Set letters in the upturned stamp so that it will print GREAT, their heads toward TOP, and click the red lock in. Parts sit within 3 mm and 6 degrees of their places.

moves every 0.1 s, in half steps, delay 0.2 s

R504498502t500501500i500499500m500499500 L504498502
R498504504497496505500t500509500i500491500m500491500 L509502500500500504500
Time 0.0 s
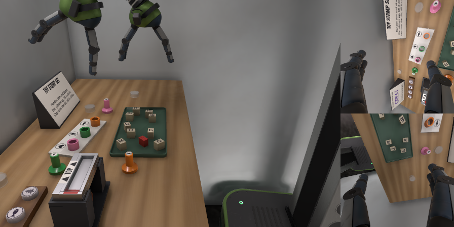C526 R477543437500600500401500512126t500425646i512574647m488574647e539463467 L432533399452588506587548490126t500575645i512426647m488426647e530470388

R490512506491488513500t500512500i500488500m500488500 L521510499502500510500
R487528513484476523500t500511500i500489500m500489500 L542522496502500519500
R484542523479462534500t500510499i500490499m500490499 L563530494502500523500
R494552530476452539500t500511500i500489500m500489500 L592532490502500528500
R506554532478446540500t500511500i500489500m500489500 L617530489502500528500
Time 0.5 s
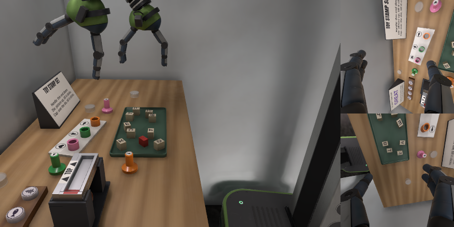C526 R475546438492599494400492503107t500437646i512561647m488561647e541465468 L436536399447584506584554490126t500575645i512426647m488426647e535475388

R518548527482444536500t500512500i500488500m500488500 L634528486503500526500
R526538520488446532500t500511500i500489500m500489500 L643524486503500521500
R534528508491442531500t500511500i500489500m500489500 L641522485502500514500
R545524500493436532500t500511500i500488500m500488500 L639522486500500509500
R560518487494424535500t500512500i500488500m500488500 L627520487500500504500
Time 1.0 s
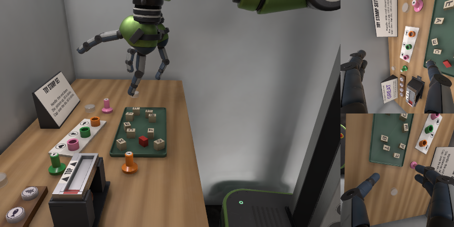C526 R476557443472592472413464468074t500454646i512545647m488545647e556480476 L462542396432573508572568491126t500575645i512426647m488426647e569492384

R577514476498414535500t500512500i500488500m500488500 L615516488501500503500
R595508467503406535500t500512500i500488500m500488500 L611508488501500503500
R606504461506404532500t500502500i500498500m500498500 L615504488
R614498463509402531500t500511497i500491498m500491498 L627506487500500500500
R618492465512400530500t500505500i500495500m500495500 L634512486500500496500
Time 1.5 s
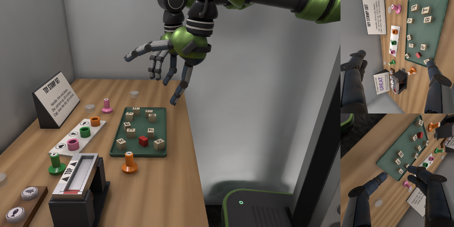C526 R491560438473584453458446427040t500471646i512528647m488528647e577490480 L488545393430570508570571492126t500575645i512426647m488426647e599495380

R618486474517400529500t500511497i500491498m500491498 L639518486498500490500
R616482482520402528500t500521492i500483495m500483495 L641522485497500487500
R614478494522402529500t500504499i500496499m500496499 L641522485498500486500
R614476503524402528500t500493503i500504502m500504502 L641518485498500486500
R611472515526404529500t500487505 L641512485498500486500
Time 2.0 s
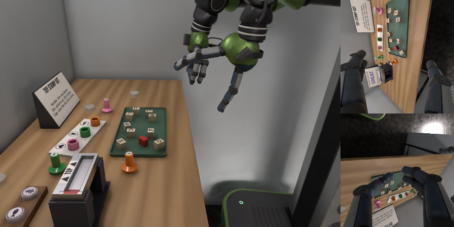C526 R517558431492586450531454417011t500487641i512515644m488515644e599495487 L518549389433574508574567491126t500575645i512426647m488426647e625490377

R607470528531406529500 L643506486498500486500
R597470539530416526500 L639500486499500484500
R582472545530426521500 L627498487499500484500
R564478543525444517500 L606498490498500486500
R545484536519458512500 L580500491497500487500
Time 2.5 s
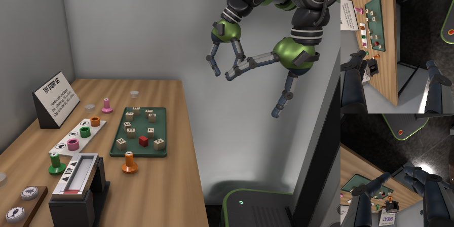C526 R540552437503595469586482452029t500476645i512522647m488522647e617494500 L548551386442581507581558491126t500575645i512426647m488426647e648477375

R528490525513472509500 L559500494498500490500
R518494518509482504500 L546500494499500493500
R511498510505490503500 L533500496500500496500
hold
R502500501
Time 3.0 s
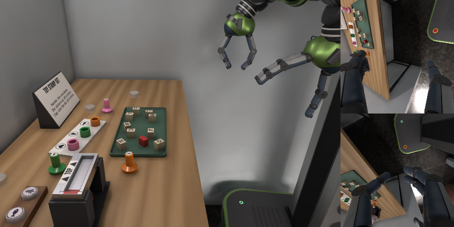C526 R548549443502598482597494476029t500476645i512522647m488522647e625491510 L565551384448585506585552490126t500575645i512426647m488426647e659468374

hold
hold
B501500501
L500500500 B507502508
B518505520
B530508534
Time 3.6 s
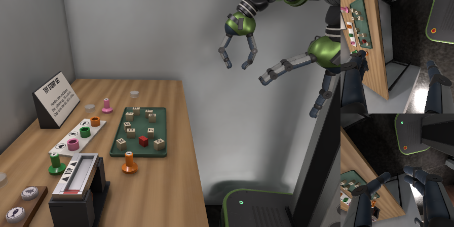C526 R549549444502598483597494477029t500476645i512522647m488522647e625491511 L566551384449586506585551490126t500575645i512426647m488426647e661466374

B541512546
B551515556
B558518563
B561519568
B563520571
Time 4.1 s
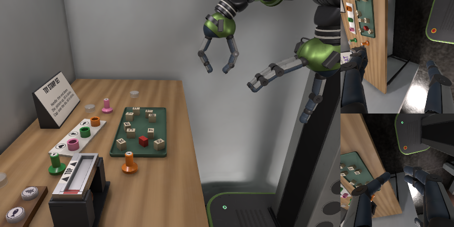C526 R528549429504598483600494492029t500476645i512522647m488522647e598491507 L554551372449586498586551503126t500575645i512426647m488426647e651467377

B562520571
B559519567
B553517561
B546514552
B536511541
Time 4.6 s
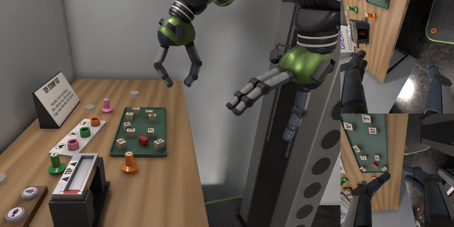C526 R499549397509598485598494517029t500476645i512522647m488522647e548491491 L539551349451586485582551525126t500575645i512426647m488426647e631466378

B525507529
B513503515
hold
hold
hold
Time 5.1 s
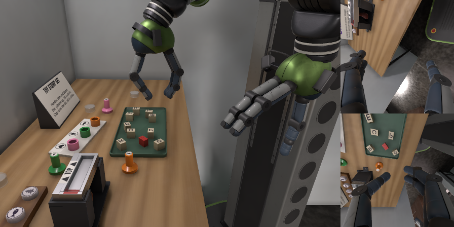C526 R489549381510598486596494528029t500476645i512522647m488522647e523491478 L534551337453586480579551534126t500575645i512426647m488426647e622466377

hold
hold
hold
R495504496500494500500
R496508498500490500500
